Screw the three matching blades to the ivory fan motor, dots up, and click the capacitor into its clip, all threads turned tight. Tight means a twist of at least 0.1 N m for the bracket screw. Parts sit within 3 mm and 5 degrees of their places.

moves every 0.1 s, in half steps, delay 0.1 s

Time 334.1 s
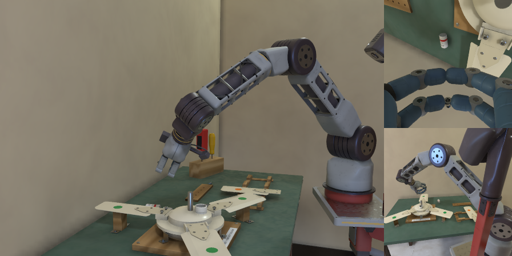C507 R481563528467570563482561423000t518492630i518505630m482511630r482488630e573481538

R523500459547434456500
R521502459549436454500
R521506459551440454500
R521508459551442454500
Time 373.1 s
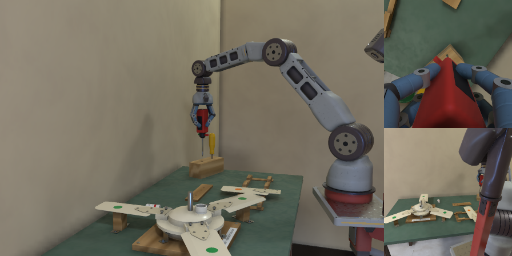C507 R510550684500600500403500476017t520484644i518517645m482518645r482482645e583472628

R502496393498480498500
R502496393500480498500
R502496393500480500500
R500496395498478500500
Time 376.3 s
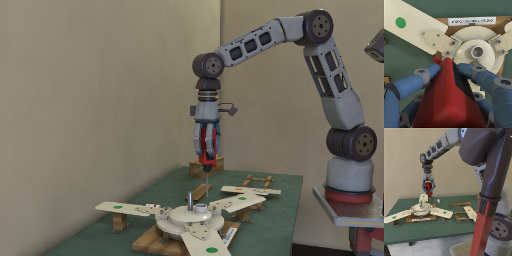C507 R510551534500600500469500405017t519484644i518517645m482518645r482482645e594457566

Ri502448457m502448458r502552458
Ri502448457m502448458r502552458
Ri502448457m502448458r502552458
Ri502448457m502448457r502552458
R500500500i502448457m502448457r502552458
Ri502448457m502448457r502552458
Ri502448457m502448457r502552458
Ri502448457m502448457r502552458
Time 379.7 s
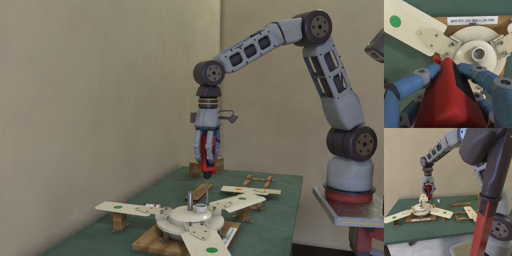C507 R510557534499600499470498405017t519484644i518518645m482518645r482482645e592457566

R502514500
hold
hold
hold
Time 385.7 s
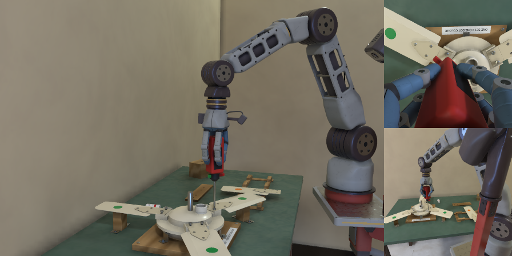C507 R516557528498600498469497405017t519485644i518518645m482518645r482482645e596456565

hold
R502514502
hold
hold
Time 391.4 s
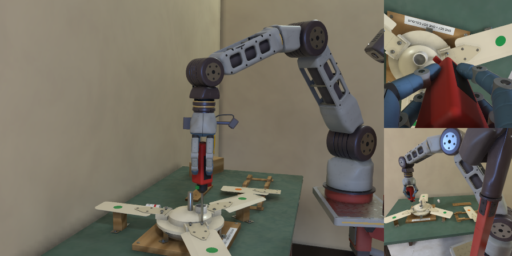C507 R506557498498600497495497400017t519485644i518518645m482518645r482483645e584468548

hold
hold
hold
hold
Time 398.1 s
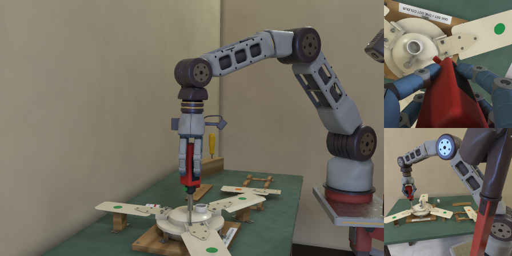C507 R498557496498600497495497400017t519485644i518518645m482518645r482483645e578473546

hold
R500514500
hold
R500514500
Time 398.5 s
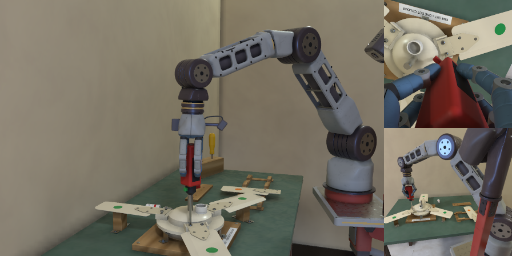C507 R498557496498600497495497400017t519485644i518518645m482518645r482483645e578473546

hold
hold
hold
hold
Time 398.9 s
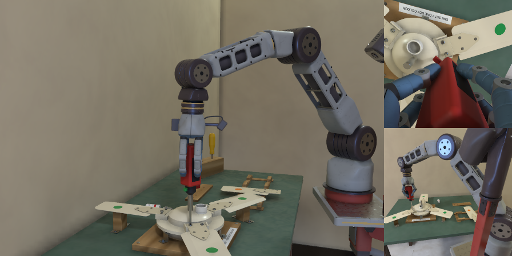C507 R498557496498600497495497400017t519485644i518518645m482518645r482483645e578473546

hold
hold
hold
hold
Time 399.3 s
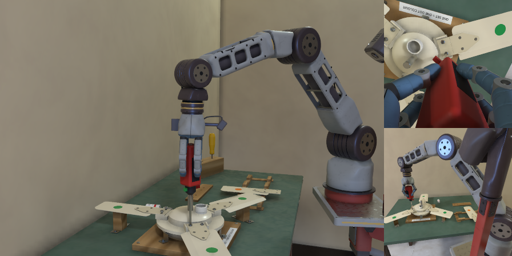C507 R498557496498600497496497400017t519485644i518518645m482518645r482483645e578473546

R500512500
R500506500
R500496500
R500482500
R498466502
R495452507
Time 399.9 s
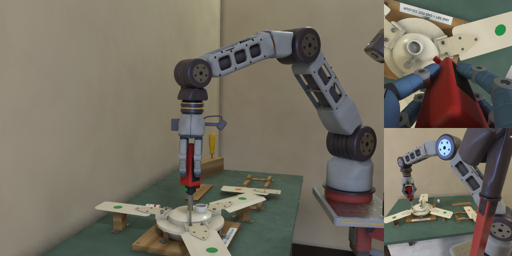C507 R498557496499600498496498400017t519485644i518518646m482518646r482483645e578473546

R484442520498508502500
R472470534500512500500
R454486552500518500500
R443490563500522500500
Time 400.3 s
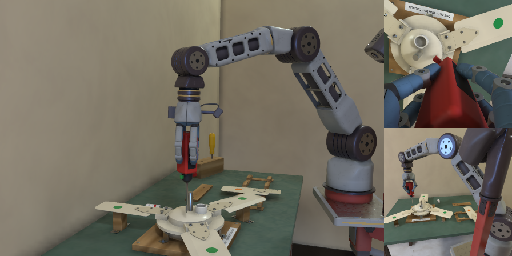C507 R495549500498600497491497400017t519485644i518518645m482518646r482483645e578472548

R438496570500522500500
R441498567500520500500
R450506556500518500500
R462514541500514500500
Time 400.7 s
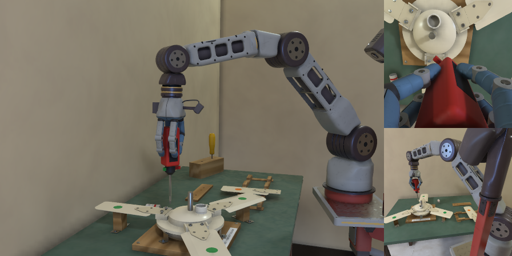C507 R482548514498600497476497403017t519485644i518518645m482518646r482483645e570476553

R480516522
R493514509
hold
hold
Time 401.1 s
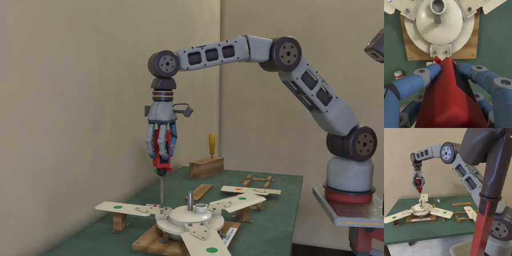C507 R477551520498600497470497405017t519485644i518518645m482518646r482483645e567479555

hold
R500498500
R500500500
R500504500500502500500
R500510500
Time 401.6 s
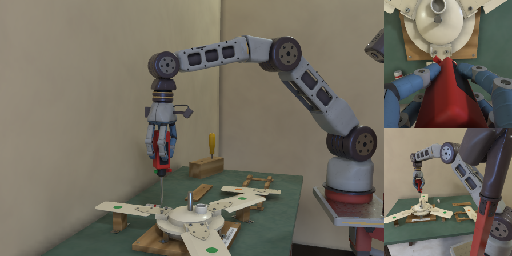C507 R477552520497600498470497405017t519485644i518518645m482518646r482483645e567479555

R500516498
R500518500
R502516500
R500514500
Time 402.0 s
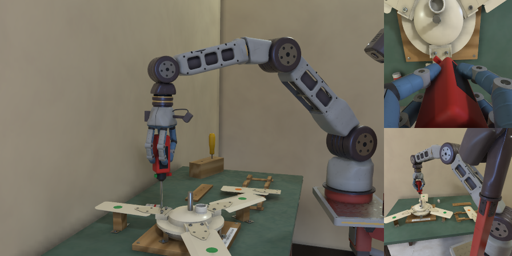C507 R477555520498600498469497405017t519485644i518518645m482518646r482483645e566479555

R500512500
R500516500
hold
R500516500
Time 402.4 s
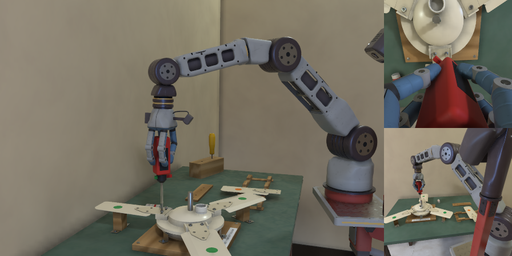C507 R477556520497600497469497405017t519485644i518518645m482518645r482483645e566479555

hold
R500516500
hold
R500516500
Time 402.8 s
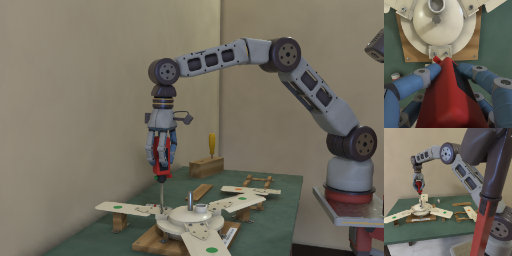C507 R477556520497600497469497405017t519485644i518518645m482518645r482483645e566479555

hold
R500516500
hold
hold
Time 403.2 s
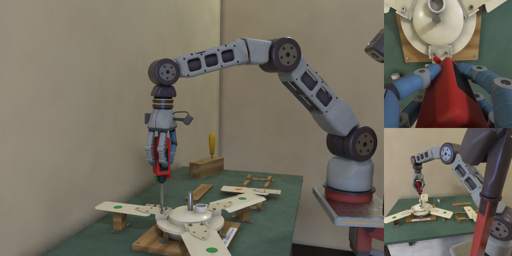C507 R477556520497600497469497405017t519485644i518518645m482518645r482483645e566479555

R500516500
hold
hold
hold
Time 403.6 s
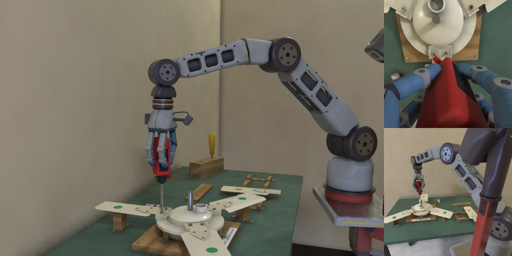C507 R477557520497600498469497405017t519485644i518518645m482518645r482483645e566479555

R500516502
hold
hold
hold
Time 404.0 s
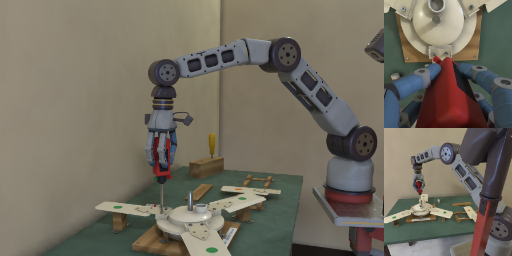C507 R477557520497600497469497405017t519485644i518518645m482518645r482483645e566479555

hold
R500514500
hold
R500514500
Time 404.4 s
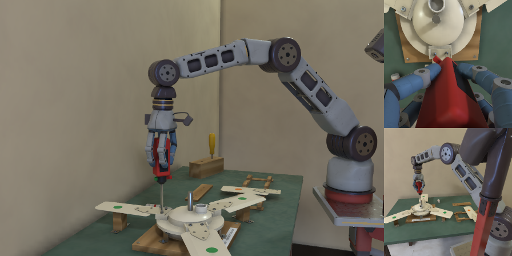C507 R477557520497600497469497405017t519485644i518518645m482518645r482483645e566479555

R500514500
hold
R500514500
hold
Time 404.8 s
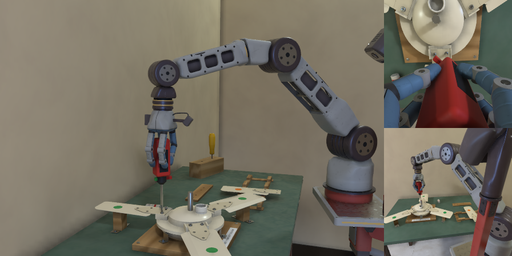C507 R477557520497600497469497405017t519485644i518518645m482518645r482483645e566479555

hold
R500514500
hold
hold
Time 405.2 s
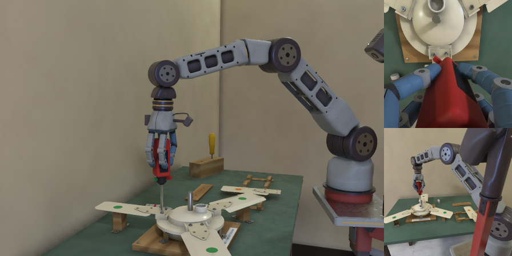C507 R477557520497600497469497405017t519485644i518518645m482518645r482483645e566479555

hold
hold
hold
hold
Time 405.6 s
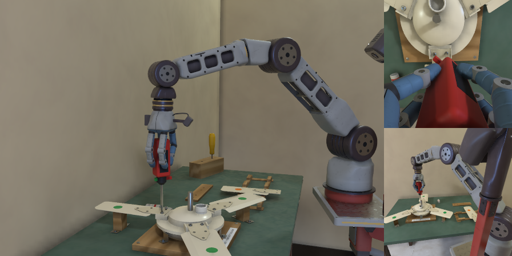C507 R477557520497600497470497405017t519485644i518518645m482518645r482483645e566480555

hold
R500510500
R500506500
R500494500
R500482502
R503470506
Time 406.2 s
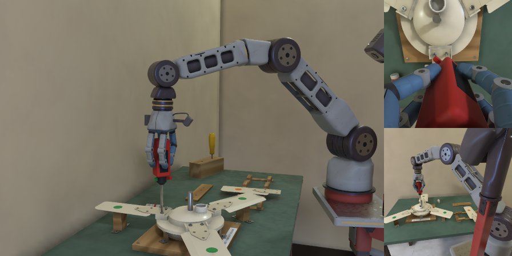C507 R477557520498600498470497405017t519485644i518518646m482518646r482483645e566480555

R504460514
R507456527
R510480535
R509500529
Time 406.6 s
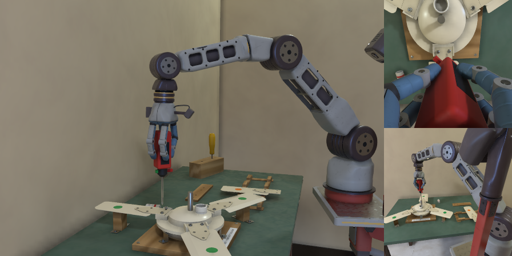C507 R478551523497600497469497405017t519485644i518518645m482518646r482483645e568477557

R509498521
hold
hold
hold
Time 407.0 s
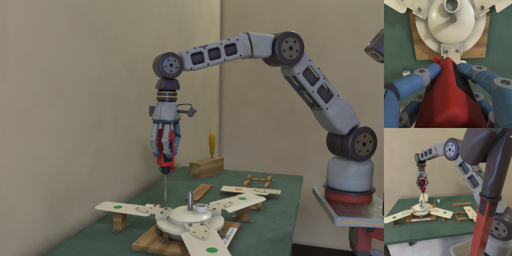C507 R479552528497600497469497405017t519485644i518518645m482518646r482483645e570474560

hold
R500506500
R502512500
R502516500
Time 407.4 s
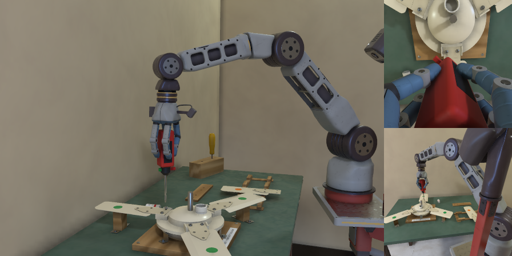C507 R479553528498600498469497405017t519485644i518518645m482518646r482483645e570474560

R502516500
R500516500
R500514500
R500512500
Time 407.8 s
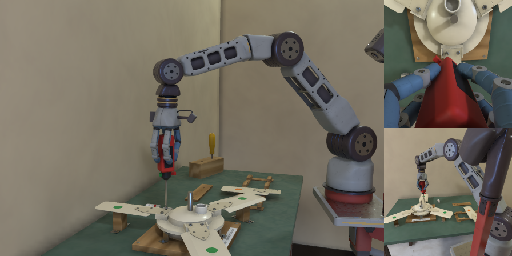C507 R480556528497600498469497405017t519485644i518518645m482518646r482483645e569475559

R500516500
hold
hold
R500516500
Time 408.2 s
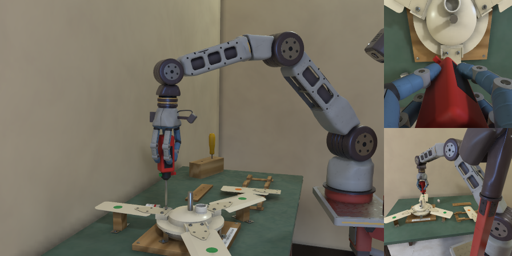C507 R480556528497600497469497405017t519485644i518518645m482518645r482483645e569475559

hold
R500518500
hold
hold
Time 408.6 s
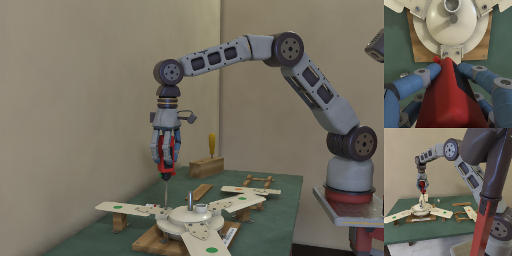C507 R480556528497600497469497405017t519485644i518518645m482518645r482483645e569475559

hold
hold
hold
R500516502
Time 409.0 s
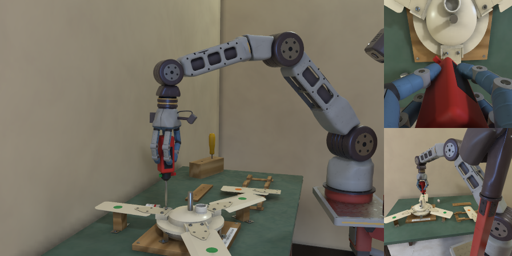C507 R480556528497600497469497405017t519485644i518518645m482518645r482483645e569475559

hold
hold
R500516500
hold
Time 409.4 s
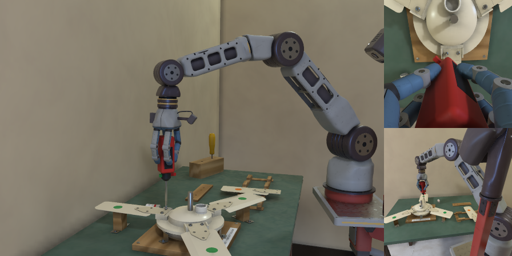C507 R480557528497600497469497405017t519485644i518518645m482518645r482483645e569475559

hold
hold
hold
R500516500
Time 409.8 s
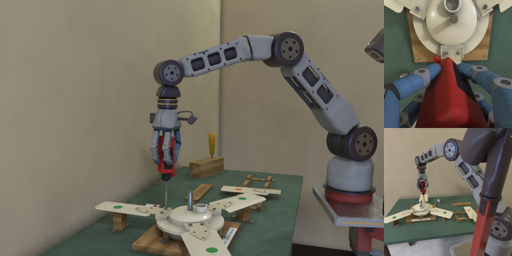C507 R480557528497600497469497405017t519485644i518518645m482518645r482483645e569475559

hold
hold
hold
hold
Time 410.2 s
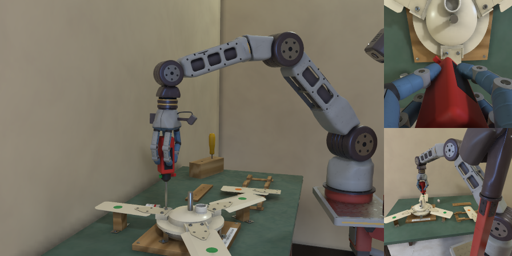C507 R480557528497600497469497405017t519485644i518518645m482518645r482483645e569475559

hold
hold
R500514500
hold
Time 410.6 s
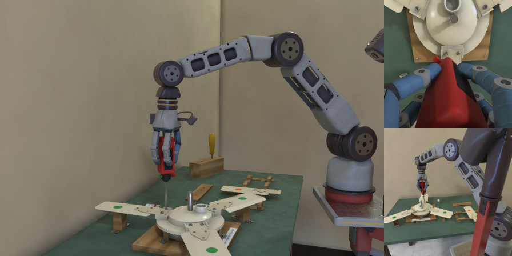C507 R480557528497600497469497405017t519485644i518518645m482518645r482483645e569475559

R500514500
hold
hold
R500514502
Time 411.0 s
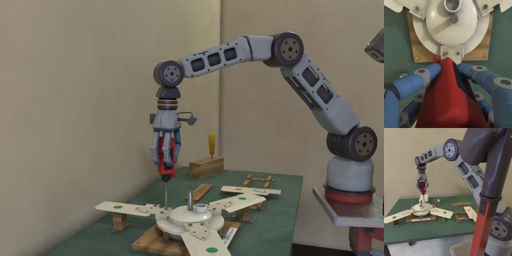C507 R480557528497600497469497405017t519485644i518518645m482518645r482483645e569475559

hold
hold
R500516500
hold
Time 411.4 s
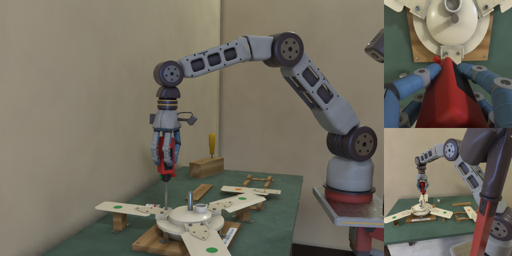C507 R480557528497600497470497405017t519485644i518518645m482518645r482483645e569475559

hold
hold
R500510500
R500504500
R500490500
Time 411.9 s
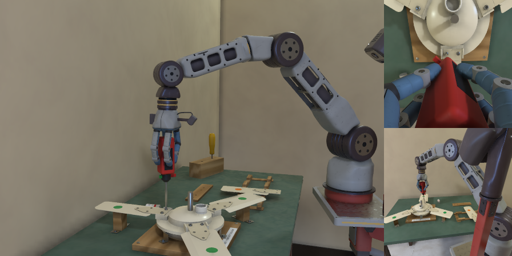C507 R480557528497600497470497405017t519485644i518518645m482518645r482483645e569475559

R500474502
R501456510
R505440522500506502500
R510446547500512500500
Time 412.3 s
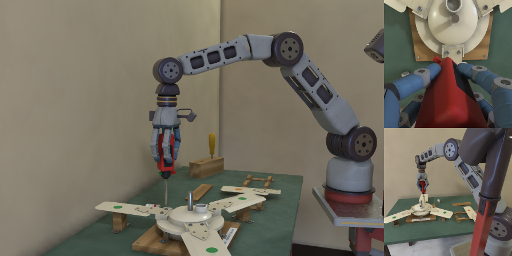C507 R480552529497600498469497405017t519485644i518518645m482518646r482483645e569475560

R513478573500516498500
R517484595500518500500
R520488604502520500500
R519490609502520500500
